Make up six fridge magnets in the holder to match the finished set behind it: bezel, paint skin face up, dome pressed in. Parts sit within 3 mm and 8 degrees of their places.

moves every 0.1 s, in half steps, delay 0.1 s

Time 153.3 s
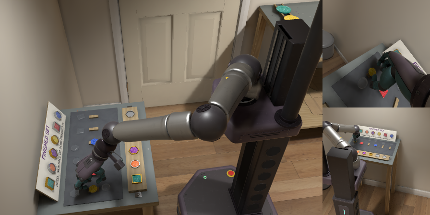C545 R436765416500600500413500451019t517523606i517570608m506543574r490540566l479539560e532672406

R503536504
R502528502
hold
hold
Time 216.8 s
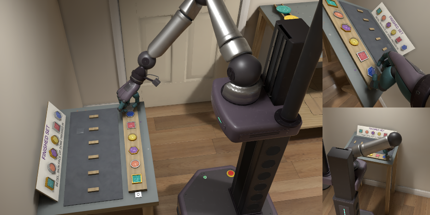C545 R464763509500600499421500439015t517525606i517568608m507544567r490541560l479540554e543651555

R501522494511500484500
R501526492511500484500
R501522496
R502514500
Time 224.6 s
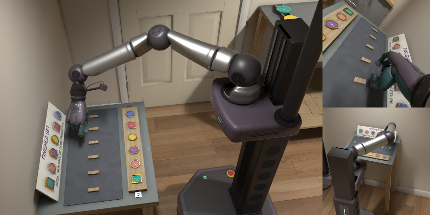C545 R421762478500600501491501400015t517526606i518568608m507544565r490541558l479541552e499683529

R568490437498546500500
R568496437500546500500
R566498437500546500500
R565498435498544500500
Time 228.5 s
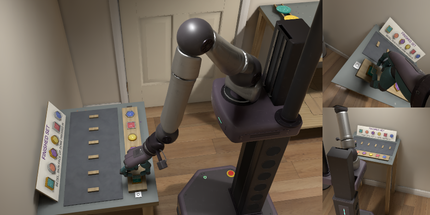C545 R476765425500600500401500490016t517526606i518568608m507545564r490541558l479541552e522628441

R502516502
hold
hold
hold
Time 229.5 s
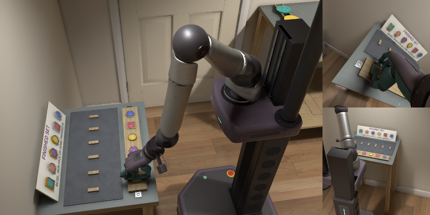C545 R476768425500600500400500490017t517525607i517569608m507545564r490541558l479541552e520631440

Rm500500501r500500501l500500501
R503478504m500499505r500499504l500499504
R503440504m500500506l500499503
R502428502i499500500m500500506l500500503
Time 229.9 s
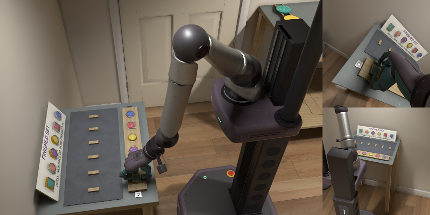C545 R476768425500600500400500490021t517522607i517571608m507544566r490541559l478541554e520630440

R502446502m500500505r500500502l500500503
Rr500500502l500500502
Rr500500502l500500502
Rr500500502l501500501
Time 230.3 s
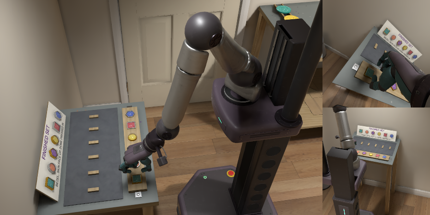C545 R476758425500600500400500490021t517522607i517571608m507544573r490540563l478540557e528623442

Rm500500501r500500502
R502498502t504502501i500504502m499499502
Rt526516503i499521508m499499515r500498506l500500501
Rt544535496i501541507m497529545r499508534l500500516
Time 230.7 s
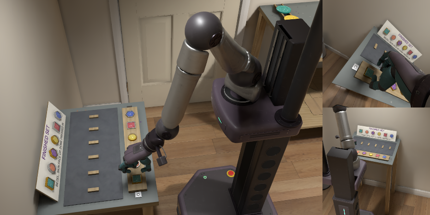C545 R476758425500600500400500490021t519523607i517574609m506543575r490540565l479540559e528623442

Rt545552482i507559492m498581544r494549554l493518540
Rt523559469i507547484m499602514r493594533l481561538
Rt496551469i508525487m501577486r494592500l480580510
Rt490531479i505509492l488559490
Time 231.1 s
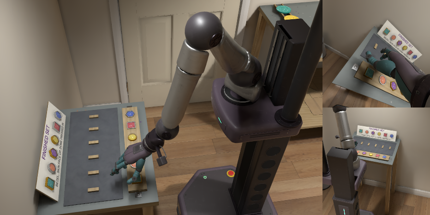C545 R476758425500600500400500490037t570572594i521632607m503616625r486586621l472559600e528623442

Rt494511491i502499501m500506494l497522488
Rt498493506i495478517m499480512r500495504l501502498
Rt493477514i491446528m499433515r502454518l502483510
Rt481464514i493422521m501404483r506412499l511441507
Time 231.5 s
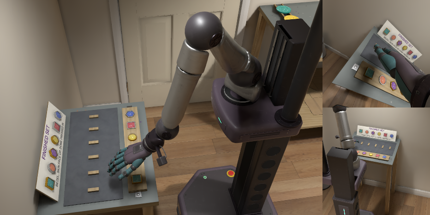C545 R476758425500600500400500490019t561598578i522627612m504635616r483635607l460616592e528623442

Rt469457502i498431506m503423457r507414461l516426479
Rt471465494i500459497m502464457r504450447l513445459
Ri501486497l509480466
Rt490489496i500496499m500498493
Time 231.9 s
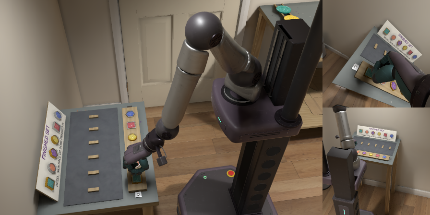C545 R476758425500600500400500490000t532556585i517552626m506545583r489541579l474541577e528623442

Rt496497498i500498499m500500495r500500497l501500495
Rt497498498i500497499l500500496
hold
hold
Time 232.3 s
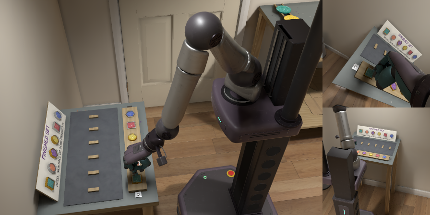C545 R476758425500600500400500490000t522544580i517547624m506544575r490540567l477538560e528623442

hold
R503502504
R503508506
R503514508
R503516506
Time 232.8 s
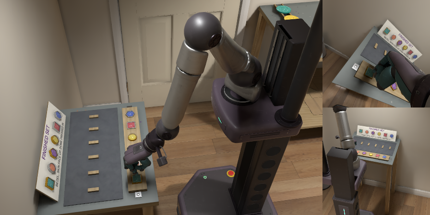C545 R476759426500600500400500490000t521544580i517547624m506544574r490540567l477538560e527623442

R503518504
R502520502
R502522502
R504524501
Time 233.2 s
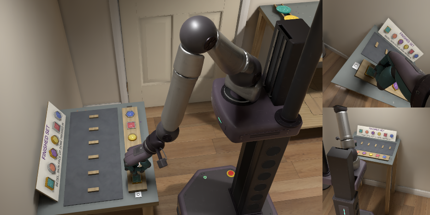C545 R476762426499600500400499490000t521544580i518546624m506544574r490540567l477538560e524625442

R504530501i500502501
R507536503
Ri499506502
Ri498509503
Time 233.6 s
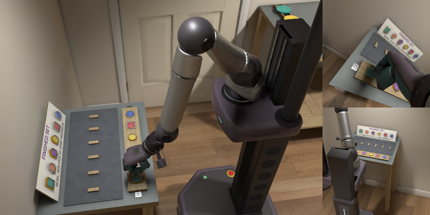C545 R475763426498600499400498491000t521544580i519541622m506544574r490540567l477538560e523627442

Ri498507503
R516532501i498510504
Ri498511504
R516530501
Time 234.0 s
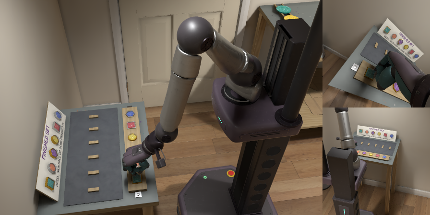C545 R474763426498600499400498491000t521544580i519540621m506544574r490540567l477538560e522627442

R514514501i497515505
R511498502i497516505
R507486507
R503476516i498513503
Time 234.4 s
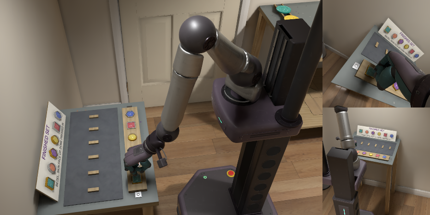C545 R476762426500600499400499490000t521544580i517547624m506544574r490540567l477538560e524626442

R497474539
R494478564i501496499
R490492579i501494498
R491504581i501495499
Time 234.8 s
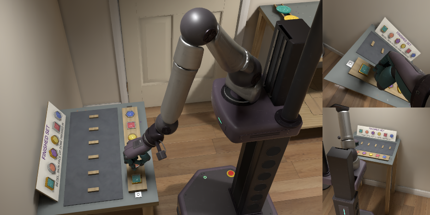C545 R475759431500600500400500490000t521544580i516553626m506544574r490540567l477538560e525622447

R494512558
R498518535i500501500
R501520514
R501522506
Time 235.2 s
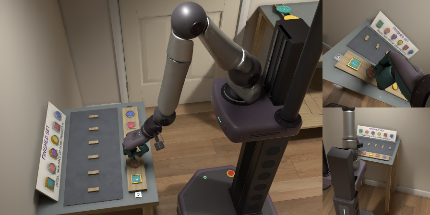C545 R474761442500600500400500490000t521544580i517548624m506544574r490540567l477538560e519623455

R501522504i500499500
R503526504i500501501
R507532503i500501501
R509534502i499505502
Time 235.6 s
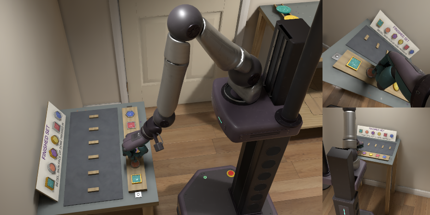C545 R473762442499600499400499490000t521544580i518543623m506544574r490540567l477538560e516625456

R513534502i499506502
hold
Ri498510504
Ri497513505
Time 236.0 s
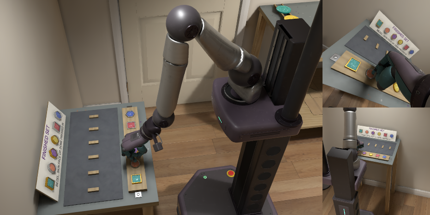C545 R472763443497600499400497491000t521544580i519540621m506544574r490540567l477538560e515626456

Ri497515505
R516530501
R514516501
R511500502i497516505
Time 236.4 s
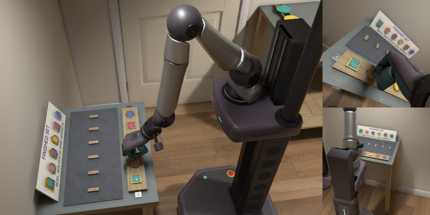C545 R473762442498600499400498490000t521543581i518542622m506544574r490540567l477538560e515625456

R507486507i497516504
R503476516i497512503
R497474541i498509502
R494478564i500497499
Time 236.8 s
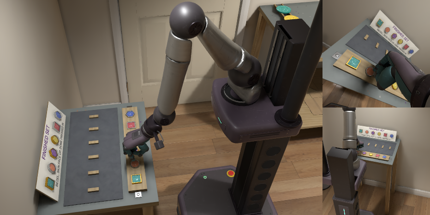C545 R474761443500600500400500490000t521544580i516553626m506544574r490540567l477538560e518623457

R493492581i501495499
R493502581i501494498
R495512560
R498518535
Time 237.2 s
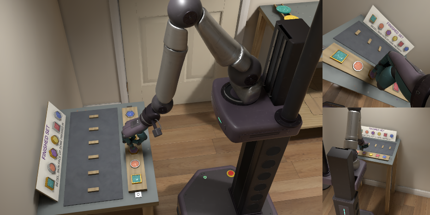C545 R472759456500600500400500490000t521544580i517548624m506544574r490540567l477538560e517621467

R501522514i500499500
R501524506i500498500
R500522502i500499500
R504526501
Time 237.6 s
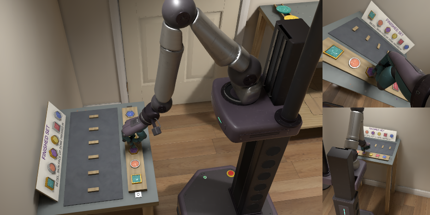C545 R471762459499600500400499490000t521544580i518545624m506544574r490540567l477538560e513624471

R506532501i499504501
R508534501
R510534500i499505502
Ri499507503
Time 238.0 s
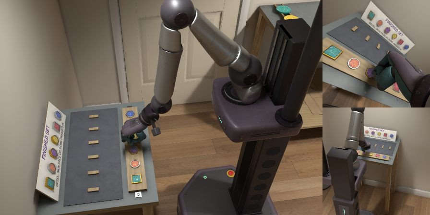C545 R470763459498600499400498490000t520543581i518541622m506544574r490540567l477538560e511625471

hold
Ri498509503
Ri498511504
Ri498512504
R512530500i498512504
R512516500i498513505
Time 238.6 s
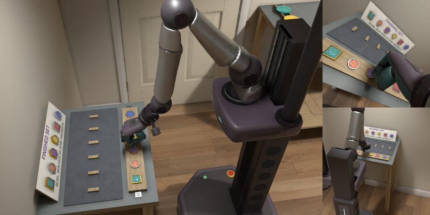C545 R470763459498600499400498490000t520543581i519540622m506544574r490540567l477538560e511625471

R513498502i498514505
R509486506i498514504
R505476515i497516504
R497474539i498510502
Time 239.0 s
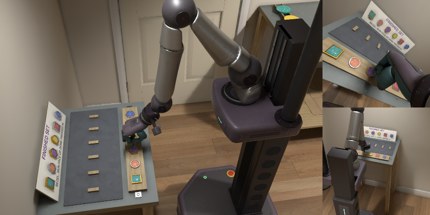C545 R471762459500600499400500490000t521544580i517549625m506544574r490540567l477538560e513624471

R496478564i500499500
R493492581i501494499
R491504581
R493514560e489514561
